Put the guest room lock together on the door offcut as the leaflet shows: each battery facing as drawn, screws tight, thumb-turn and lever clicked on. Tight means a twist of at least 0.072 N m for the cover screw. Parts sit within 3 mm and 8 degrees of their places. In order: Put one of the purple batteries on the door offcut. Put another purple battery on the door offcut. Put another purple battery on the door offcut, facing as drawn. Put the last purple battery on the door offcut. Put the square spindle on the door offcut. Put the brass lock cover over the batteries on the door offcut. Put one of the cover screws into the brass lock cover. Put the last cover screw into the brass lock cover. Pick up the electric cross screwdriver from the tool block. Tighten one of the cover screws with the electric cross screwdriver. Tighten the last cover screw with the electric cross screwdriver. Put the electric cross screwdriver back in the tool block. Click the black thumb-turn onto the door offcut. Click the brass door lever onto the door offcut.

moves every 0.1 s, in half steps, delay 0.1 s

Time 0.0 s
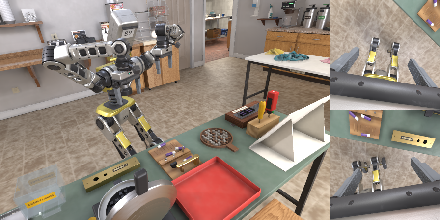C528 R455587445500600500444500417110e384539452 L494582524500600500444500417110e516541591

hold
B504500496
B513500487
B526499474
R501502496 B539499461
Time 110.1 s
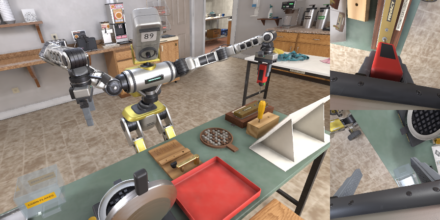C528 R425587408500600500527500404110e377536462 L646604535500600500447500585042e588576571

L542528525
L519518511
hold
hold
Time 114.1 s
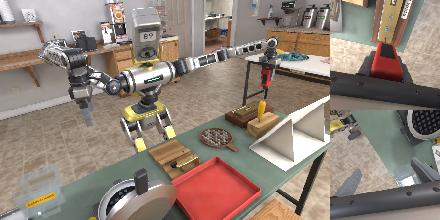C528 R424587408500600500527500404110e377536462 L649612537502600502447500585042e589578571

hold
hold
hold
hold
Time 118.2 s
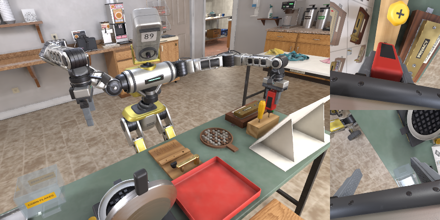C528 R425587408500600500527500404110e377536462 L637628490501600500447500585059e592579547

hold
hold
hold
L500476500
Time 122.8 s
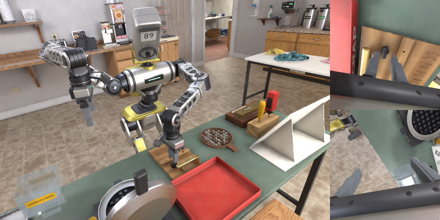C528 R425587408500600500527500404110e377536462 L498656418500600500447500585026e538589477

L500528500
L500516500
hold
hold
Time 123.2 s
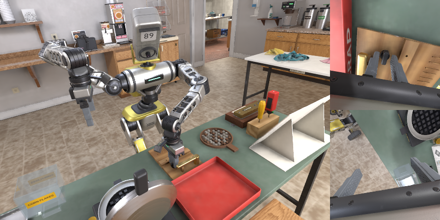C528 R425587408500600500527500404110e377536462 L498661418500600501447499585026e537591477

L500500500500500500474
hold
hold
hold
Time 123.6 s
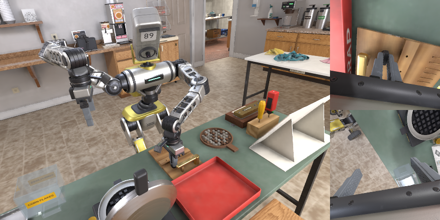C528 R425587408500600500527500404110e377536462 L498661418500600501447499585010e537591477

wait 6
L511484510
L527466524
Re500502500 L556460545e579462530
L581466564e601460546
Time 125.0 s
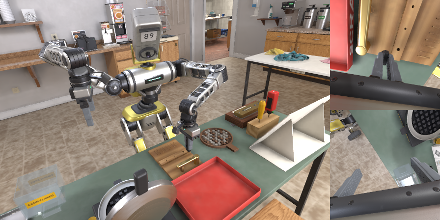C528 R425587408500600500527500404110e377537462 L523650438500600500447500585010e569579496

L596482578
L597484579
L597484579e559490603
L597486579e548490606
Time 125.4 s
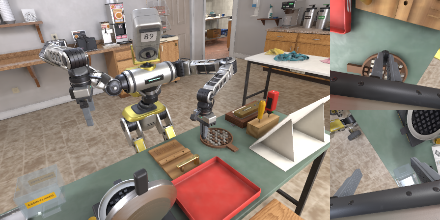C528 R425587408500600500527500404110e377536462 L544646455500600500447500585010e585577517

L596486576e539498607
L596488578e529502610
L596488576e520504611
L596488576e512510610
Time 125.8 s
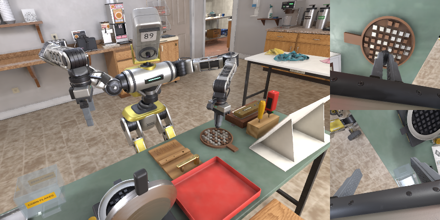C528 R425587408500600500527500404110e377537462 L565643472499600500447500585010e592577542

L596488576e503512605
L596492578501498498500e495514598
L596492576
L596492576
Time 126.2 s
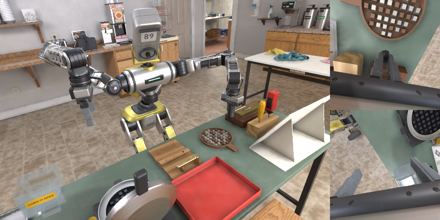C528 R425587408500600500527500404110e377537462 L586641489500600500447500585010e591581563

L596494576
L596494576
L598496577
L597500579
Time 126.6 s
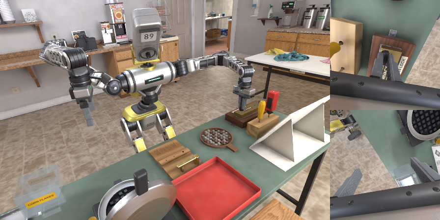C528 R425587408500600500527500404110e377537462 L607639506499600500447500585010e587585577

L596504576
L591508572
L573514557
L550520539
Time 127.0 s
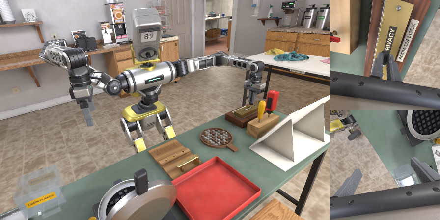C528 R425587408500600500527500404110e377537462 L627641523499600500447500584010e585587581

L525514519
hold
hold
hold
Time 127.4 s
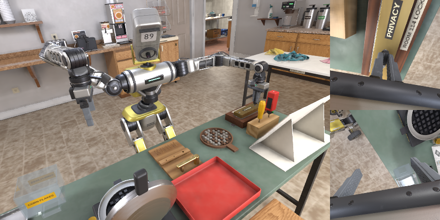C528 R425587408500600500527500404110e377537462 L632643527500600500447500585010e585587581

hold
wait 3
L500502500498500499500
L502506501
L502508501
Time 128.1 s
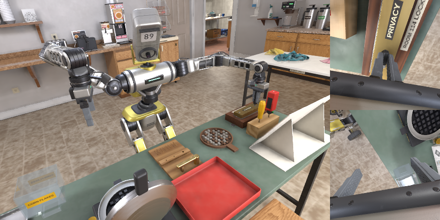C528 R425587408500600500527500404110e377537462 L632644527500600499447501585010e585587582

L500510500
L498510499
L500510500
L498512499
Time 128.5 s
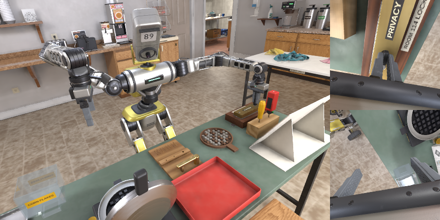C528 R425587408500600500527500404110e377537462 L632645527501600500447501585010e585587582

L500514500
L498510499
L500514500
L498520499
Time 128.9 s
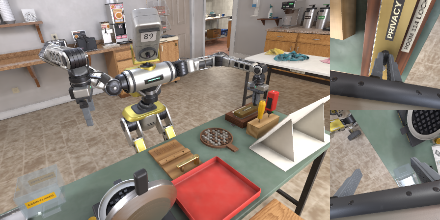C528 R425587408500600500527500404110e377537462 L632646527501600499447501585010e585587581

L498524499
L498526499
L498528499
hold
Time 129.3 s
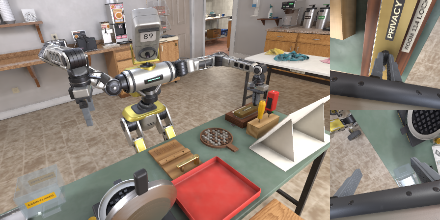C528 R424587408500600500527500404110e377537462 L632647527501600499446501584010e585587581

hold
L498520499
L498512499
L498502499
L498496499
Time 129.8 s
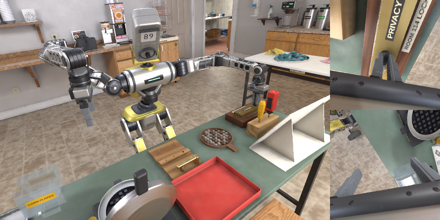C528 R425587408500600500527500404110e377537462 L632647527501600500447501584010e585587582

L499494497
hold
hold
L500498500500500500500
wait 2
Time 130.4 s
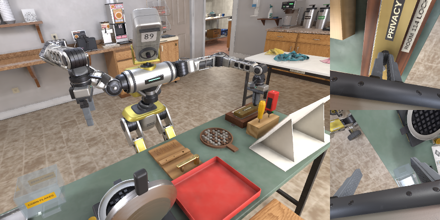C528 R425587408500600500527500404110e377537462 L632647527501600500447501585010e585587581

hold
L500500500
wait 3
L500500500500500500512
hold
hold
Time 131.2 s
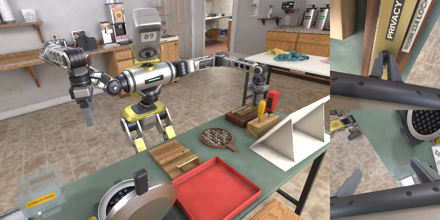C528 R425587408500600500527500404110e377537462 L632647527501600500447501585022e585587581

hold
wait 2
L498480499
L492462493499494502500
L468460470499474502500
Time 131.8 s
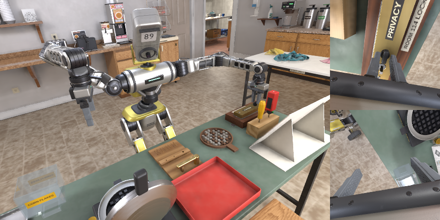C528 R425587408500600500527500404110e377537462 L632642526500600499445501583022e585587582

L441466443500452500500
L424476427500436500500
L416484418499430502520
L413490415499426502500
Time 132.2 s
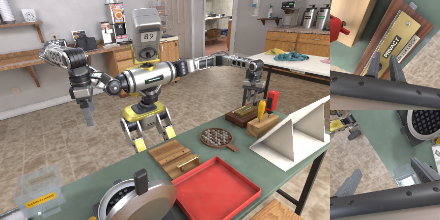C528 R425587408500600500527500404110e377537462 L616637511500600499415501552030e587586577

L413494416499426502500
L413496416499426502500e517480440
L411498414499424502500
L411498414499424502500
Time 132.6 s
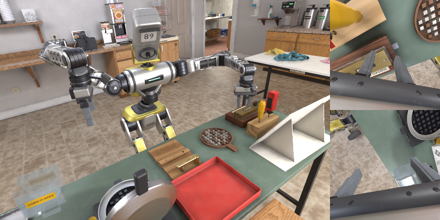C528 R425587408500600500527500404110e377536462 L597635492501600500400501498042e591582564

L413500416499424502500
L413502416499424502500
L413504416499426502500e498480404
L413504415499426502500e490480401
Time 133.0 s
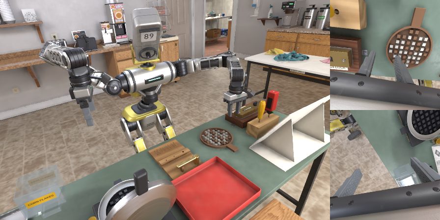C528 R425587408500600500527500404110e377536462 L578636474500600500416500445042e592579544

L413504415497424501500e483486399
L413508416499426502500e474490398
L413508416499426502500
L413510415500426500500
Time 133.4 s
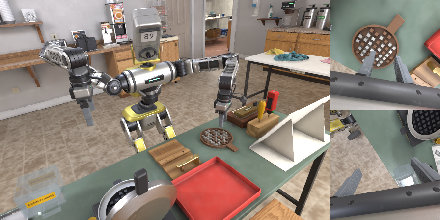C528 R425587408500600500527500404110e377537462 L558637455500600500459500409042e586576521

L413512415498426499500
L415516417498426499500e439498407
L415518417497426501500
L415522417497426501500
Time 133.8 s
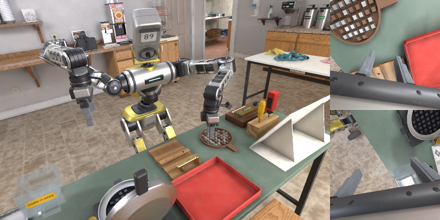C528 R425587408500600500527500404110e377537462 L539641436500600500514500401042e573576499

L421530422500432500500
L440536441500448500500
L465536462498466499500
L488522481498484499500
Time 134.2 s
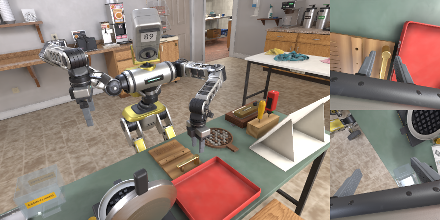C528 R425587408500600500527500404110e377537462 L525648423500600501551501414042e558582486

L498508495
hold
hold
hold
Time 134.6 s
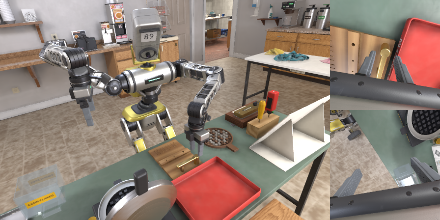C528 R425587408500600500527500404110e377537462 L525649423500600500553500415042e557583486

hold
L499518497498498499500
L499538497e495510496
L498542499e495514496
L500532500
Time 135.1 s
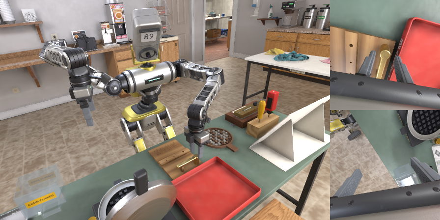C528 R425587408500600500527500404110e377536462 L525654422501600500553499416042e557585485

L500520500
hold
hold
L500498500499500502460
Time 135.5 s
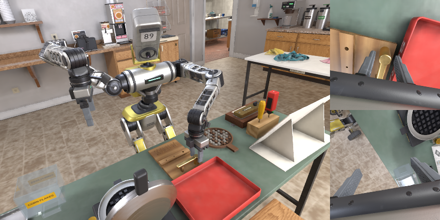C528 R425587408500600500527500404110e377536462 L525658422500600500553499415042e557586485

L500500500499500502460
L500500500500500500472
hold
hold
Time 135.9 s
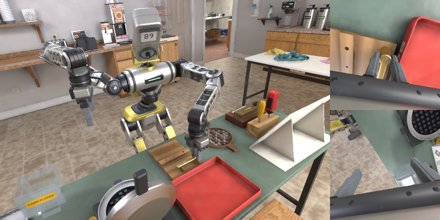C528 R425587408500600500527500404110e377536462 L525657422500600499553499416025e557586485

hold
L500484500
L500468500
L502458501
L506456506500502500500
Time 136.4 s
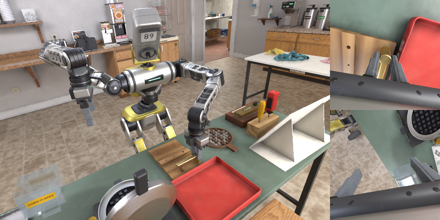C528 R425587408500600500527500404110e377536462 L525653422500600499553500415025e557584486

L530456530500512500500
L555458553500522500500
L575464569500528500500e575470569
L583470578502532501500e574472579
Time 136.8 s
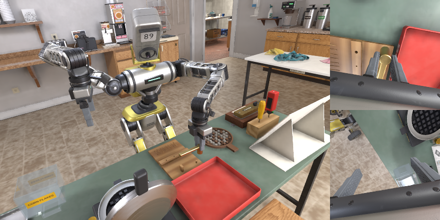C528 R425587408500600500527500404110e377537462 L533644430500600499543499410025e569578496

L585476583502532501500
L587480584502532501500
L588482582502534501500
L586484581502534501500
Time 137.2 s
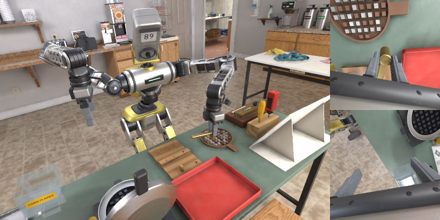C528 R425587408500600500527500404110e377537462 L552639448500600499520499402025e584576516

L585484583500534500500e538494602
L587484584501534498500
L587486584503534499500
L588488582502534501500
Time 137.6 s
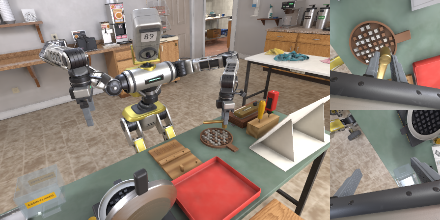C528 R425587408500600500527500404110e377537462 L571635466500600499494499400025e591576539

L588490582500534500500
L588490582501534498500
L588490582501534498500
L588490582502532501500
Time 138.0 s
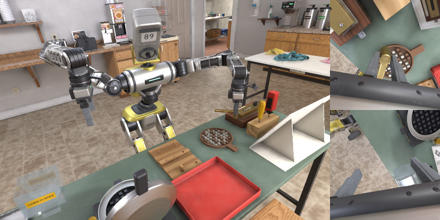C528 R425587408500600500527500404110e377537462 L590633484500600499468499405025e592580559

L585492583502532501500e488508566
L586494581501534498500
L588494582501534498500
L588496582502534501500
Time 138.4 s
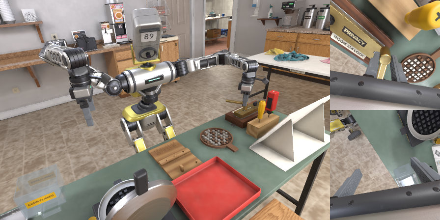C528 R425587408500600500527500404110e377537462 L609632502500600499445499416025e589583573

L588498582502534501500
L588500582501534498500
L586504581501534498500
L583510578501532498500
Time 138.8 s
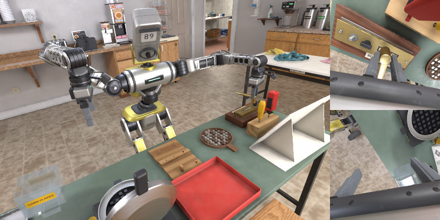C528 R425587408500600500527500404110e377537462 L629632521500600499426499433025e586585579

L565516561501526498500
L543520541503518499500
L521514518
L507504505
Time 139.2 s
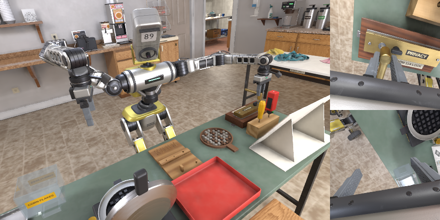C528 R425587408500600500527500404110e377537462 L641635532500600500415500447025e586586579

L500500500500500500500
hold
hold
hold
L500498500
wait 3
L499500497502502501500
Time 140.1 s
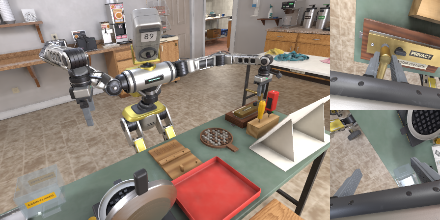C528 R425587408500600500527500404110e377537462 L641636533500600500415500447025e586586579

L499502497504504501500
L500506500
L500510500
L500510500
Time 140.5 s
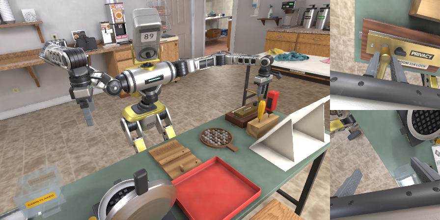C528 R425587408500600500527500404110e377537462 L641637532499600502414500448025e587586578

L500510500
L500510500
L498510499
L498510499
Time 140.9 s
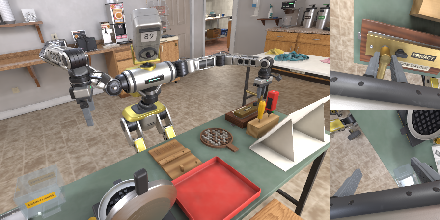C528 R425587408500600500527500404110e377537462 L641639532499600502415500448025e587586578

L500510500
L500510500
L500510500
L500510500
